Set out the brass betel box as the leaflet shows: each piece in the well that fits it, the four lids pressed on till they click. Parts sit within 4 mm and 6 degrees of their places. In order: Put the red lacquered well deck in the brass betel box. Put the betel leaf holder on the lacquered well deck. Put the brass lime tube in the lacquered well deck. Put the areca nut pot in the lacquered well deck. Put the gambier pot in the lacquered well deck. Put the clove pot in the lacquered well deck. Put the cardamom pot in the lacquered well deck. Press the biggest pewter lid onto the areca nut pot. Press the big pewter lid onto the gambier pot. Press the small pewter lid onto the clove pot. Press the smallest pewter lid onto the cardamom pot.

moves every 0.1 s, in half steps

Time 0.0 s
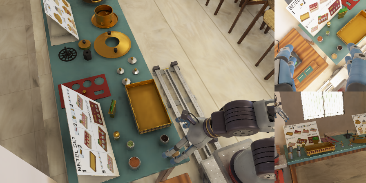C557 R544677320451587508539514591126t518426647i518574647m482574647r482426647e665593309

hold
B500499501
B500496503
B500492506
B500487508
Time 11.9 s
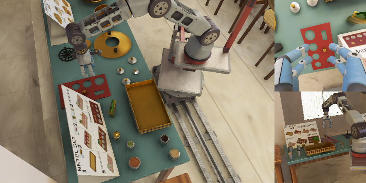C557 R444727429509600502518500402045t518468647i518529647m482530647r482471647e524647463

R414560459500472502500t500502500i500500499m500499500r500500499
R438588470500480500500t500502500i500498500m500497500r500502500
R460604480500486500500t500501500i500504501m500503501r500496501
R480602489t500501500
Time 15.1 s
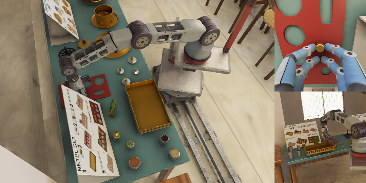C557 R429769420508600503534500406018t518483647i518518646m482508647r482491647e509684455

Rm500495500r500505500
Rt500511496i500484494m500485492r500515492
Rt500523489i500468484m500470480r500530480
Rt500531482i500458472m500460467r500540468
Ri500459473m500462469
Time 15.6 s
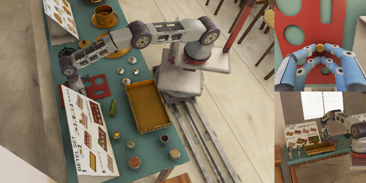C557 R429769420508600503534500406013t518486645i518515645m482504645r482495645e509684455

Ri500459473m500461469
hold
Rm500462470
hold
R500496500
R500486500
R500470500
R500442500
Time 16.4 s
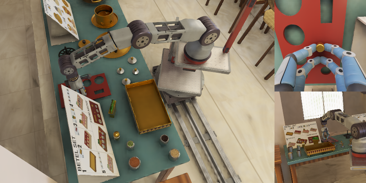C557 R429766420508600503534500406012t518486645i518515645m482504645r482495645e509683455

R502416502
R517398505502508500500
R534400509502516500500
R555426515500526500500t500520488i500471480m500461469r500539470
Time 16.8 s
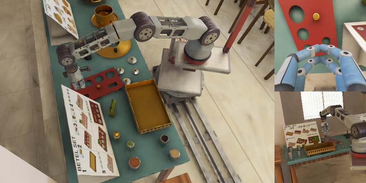C557 R432748421508600503529500404000t518495642i518504641m482504645r482495645e513670456

R573458523500534498500
R583482525500540498500t500493505i500507506m500500502r500501502
R585494525500540498500t500495504i500505505r500501501
R583498523500540500500t500497504i500503504
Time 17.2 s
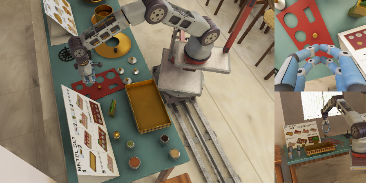C557 R448742426509600500503500400000t518491645i518507645m482506647r482494647e525647461

R582500521500540500500t500502501i500499501m500498499
R569500515500534498500t500504501i500497501
R537500506500518498500t500505500i500496500
R510500500t500508496i500488495m500485493r500515493
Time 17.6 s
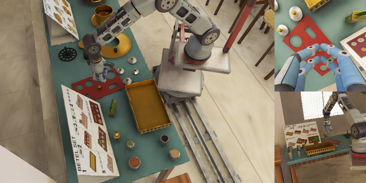C557 R461742429508600498481500402000t518493647i518507647m482507647r482493647e533636464

Rt500520488i500471482m500469481r500531481
R500500500500500500500t500514493i500480489m500477488r500522488
R496506501500494500500t500508495i500486492m500484491r500516491
R492512499500484500500t500493499i500503498m500502497r500498497
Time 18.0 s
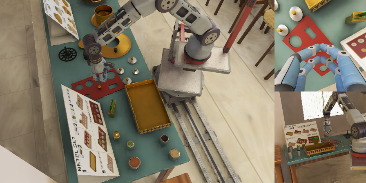C557 R461743429509600498483500401000t518494646i518505646m482505647r482495647e533636464

R486520500500474500500t500479501i500520501m500520500r500480500
R484524501500468500500t500476501i500526501m500525500r500475500
R482528501500464500500t500482501i500522502
R480528499500462500500
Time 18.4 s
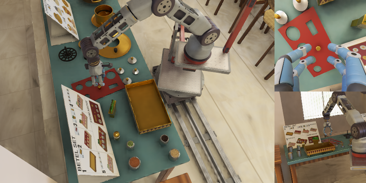C557 R458747429509600500503500400039t518472647i518526647m482526647r482474646e530640463

R480530499500462500500i500504500m500504500r500496500
R480528499500464500500i500501500
R480528501500464502500
R480528501500464502500t500501500
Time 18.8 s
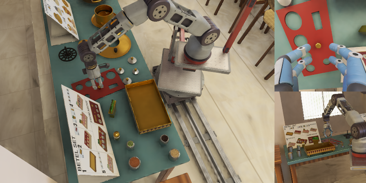C557 R454753429508600503532500405044t518470646i518530647m482530646r482470646e526646461

R482526499500466500500i500499500m500499500r500501500
R486522498500472500500
R490516500500480500500
hold
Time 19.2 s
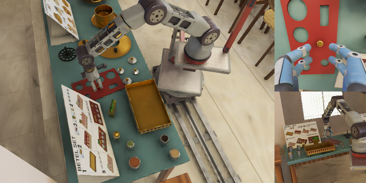C557 R451757429508600504549499413042t518471646i518529647m482529646r482471646e523650460

hold
hold
R500502500
R500512500t500503500i500496500m500496500r500503500
R500524500t500504500i500495500m500495500r500504500
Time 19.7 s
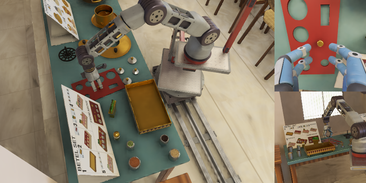C557 R451758429508600504549500413042t518471646i518529647m482529646r482471646e522651460

R500538500t500504500i500495500r500504500
R500546498i500496499m500496499r500504499
R500544498502500502500t500511497i500484495m500484495r500516495
R500532500t500502500i500499500m500499500r500502500
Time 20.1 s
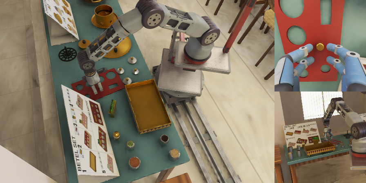C557 R451766429508600504549500413032t518475646i518523646m482524646r482476646e520655458

R500516500t500506498i500491498m500492498r500508498
Rt500496502i500508503m500507503r500493503
Ri500506502r500495502
Rt500498502i500504502m500503502r500497502
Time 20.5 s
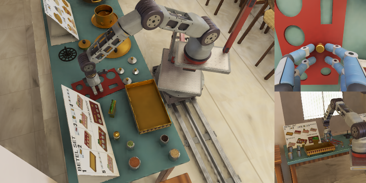C557 R451769429507600505549501413027t518478646i518521646m482521646r482479646e520656458

Rt500504500m500496500r500503500
Rt500505500i500499500m500495500r500505500
Rt500505500m500495500
Rt500505500m500495500r500504500
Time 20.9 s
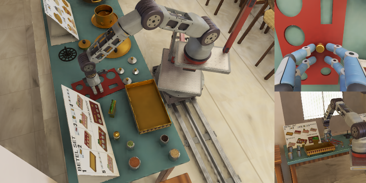C557 R451769429507600505549501413023t518482647i518522647m482517647r482482646e520656458

Rt500505500m500495500r500504500
Rt500501500m500495500r500504500
Rt500499500m500495500r500504500
Rm500495500r500504500
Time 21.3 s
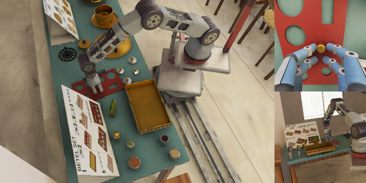C557 R451769429507600505549501413021t518485647i518522647m482513647r482486646e520656458

Rm500495500r500504500
Rm500495500r500504500
Rm500495500r500505500
Rr500505500
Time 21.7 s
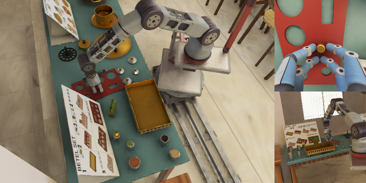C557 R451769429507600505549501413022t518484647i518522647m482506647r482491646e520656458

Rr500505500
Rt500505498i500493498m500494497r500505498
Rt500515494i500479492m500480489r500518490
Rt500503500i500497500m500498499r500503499
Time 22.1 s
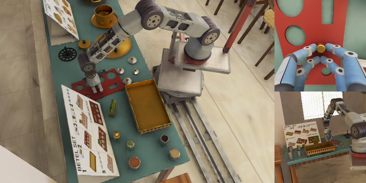C557 R451769429507600505549501413016t518486646i518518646m482505646r482493646e520656458

Rt500505498i500491497m500489495r500511495
Rt500517492i500475489m500473484r500527485
Rt500528483i500460475m500460469r500540470
Rt500529482i500459474m500459467r500541468
Rt500529482i500459474m500459467r500541468
hold
Rt500528483
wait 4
R498498500
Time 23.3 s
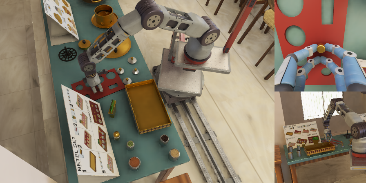C557 R451769429507600505549501413013t518488645i518517645m482504646r482495646e520656458

hold
R500498500
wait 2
R498486500
R498472500
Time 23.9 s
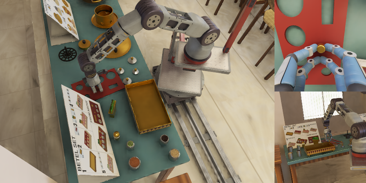C557 R451768429507600505549501413013t518488645i518517645m482504646r482495646e520656458

R497446505
R499424508
R509408521500502500500
R523408529500506500500
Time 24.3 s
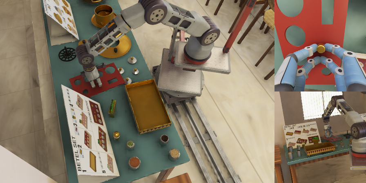C557 R451754431507600505548501413013t518488645i518517645m482504646r482495646e524648461

R539416528500516498500
R551430516500526498500
R557452501500534498500
R555470489500538500500
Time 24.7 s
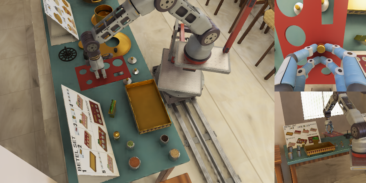C557 R459741435508600503537500407013t518488645i518517645m482504646r482495646e534635465

R551486479500538500500
R551492477500538500500
R549498476500540498500
R548498474500540498500
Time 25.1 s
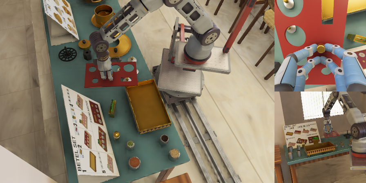C557 R471738430508600501506500400013t518488645i518517645m482504646r482495646e541629465

R548500474500538498500
R548498474500538500500
R546500474500540500500
R548498474500540500500
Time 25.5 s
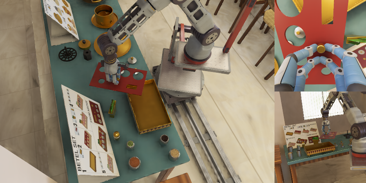C557 R481738425508600498478500402012t518488645i518517645m482504646r482495646e546625464

R548500474500538498500
R548498474500538498500
R548500474500538498500
R548498474500540500500
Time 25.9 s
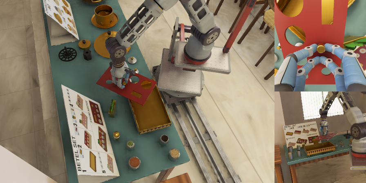C557 R491738420508600496452500412012t518488645i518517645m482504646r482495646e552622463

R548498474500540500500
R548498474500538500500
R548498474500538498500
R548500474498538498500
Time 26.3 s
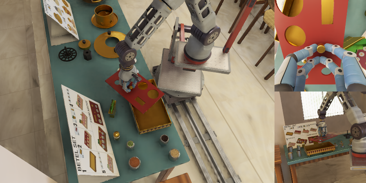C557 R501738414506600495430501429012t518488645i518517645m482504646r482495646e558619462

R549498476498540498500
R549500476500540500500
R548504474500538500500
R546514472500538500500
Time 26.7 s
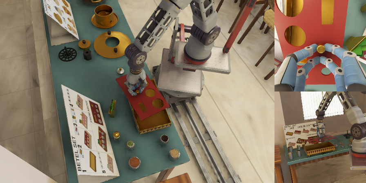C557 R509738410504600493414500448012t518488645i518517645m482504646r482495646e564616461

R543534477500534498500
R534550482500528498500
R520548489500516498500
R508536497
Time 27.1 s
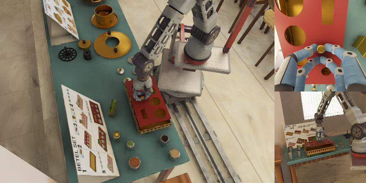C557 R518747405504600492405501469012t518488645i518517645m482504646r482495646e564618457

R502518500
R500506500
hold
hold
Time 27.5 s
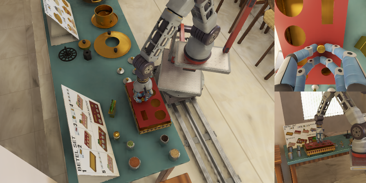C557 R518749405504600492405501469012t518488645i518517645m482504646r482495646e563619456

R500500500501500506500
R500504500502500510500
R502504500504500512500
R500506500504500512500
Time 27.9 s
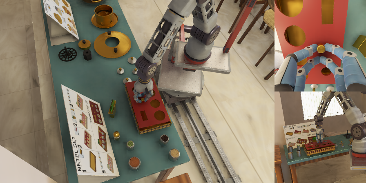C557 R518750405497600494405495469012t518488645i518517645m482504646r482495646e565619455

R500508500
R502512500
R506512499
R512510496
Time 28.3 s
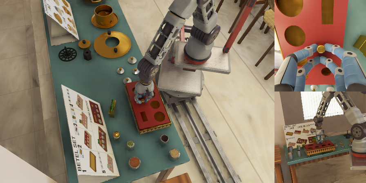C557 R518752405495600494405493469012t518488645i518517645m482504646r482495646e565619454

R508508497
R504510497
R498514500499500496500
R496516503499500492500
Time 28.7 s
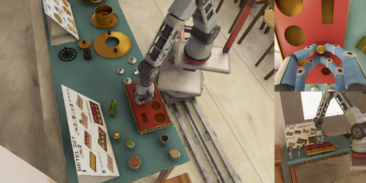C557 R519755405496600494405495469012t518488645i518517645m482504646r482495646e564620453

R494516503498500488500
R496514501500500488500
R496508499499500492500
hold
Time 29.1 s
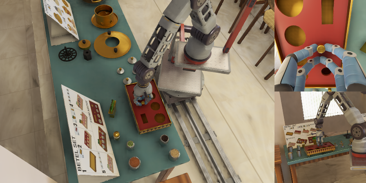C557 R518758405503600493405501469012t518488645i518517645m482504646r482495646e560623451

hold
hold
R500502500
R500506500
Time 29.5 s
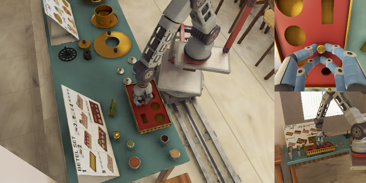C557 R518758405503600493405501469012t518488645i518517645m482504646r482495646e560623451

R500508500
R500508500t500522488i500467482m500467477r500533478
Rt500508497i500488496m500487494r500512494
Rt500499500i500500501m500500501r500500501
Rm500501500r500499500
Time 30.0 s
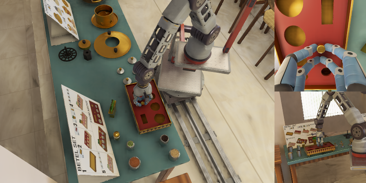C557 R518759405503600493405501469016t518486646i518518646m482505647r482493647e559623451

Ri500501500
Rt500500499m500500499r500500499
Rt500498500i500502499m500502499r500498499
Rt500492500i500507499m500508499r500493499
Rt500486501i500512500m500516500r500486500
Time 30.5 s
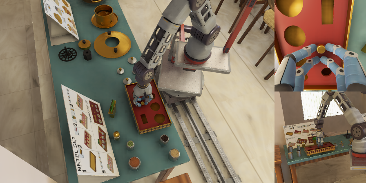C557 R518759405503600493405501469022t518483645i518521646m482508646r482490646e559623451

Rt500490501i500509501m500516501r500486501
Rt500496501i500504501
Rt500502500i500499500r500494500
Ri500497500m500503500r500495500
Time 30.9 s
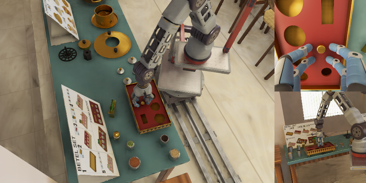C557 R518759405503600493405501469039t518474646i518529647m482522647r482478647e559623451

Rt500502500i500497500r500497500
Ri500497500r500499500
Ri500497500m500502500r500501500
Rm500502500
Rm500502500
hold
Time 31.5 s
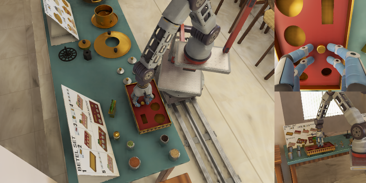C557 R518759405503600493405501469032t518476646i518524646m482525646r482476646e559623451

hold
R500502500
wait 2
R500490500m500501501
R498474500
R487448496498504498500m500499500
R472430492494510499500t500497500i500502500m500501500r500498500
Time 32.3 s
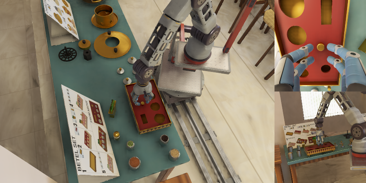C557 R517754404503600493405501470032t518476646i518524646m482525647r482476646e561621453

R451418486489518498500t500494500i500505500m500504499r500494500
R432420481485522496500t500491500i500509500m500508500r500491500
R415438475481528497500t500490500i500510500m500510500r500490500
R409462474480530499500
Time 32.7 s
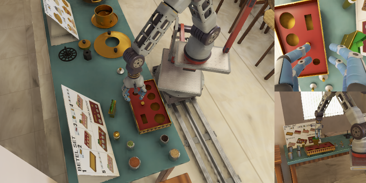C557 R505738400503598483401501485048t518468646i518532646m482532647r482468647e560619459

R406484473478532500500
R406496473478532502500r500498500
R411504474480530501500
R421510476482528503500
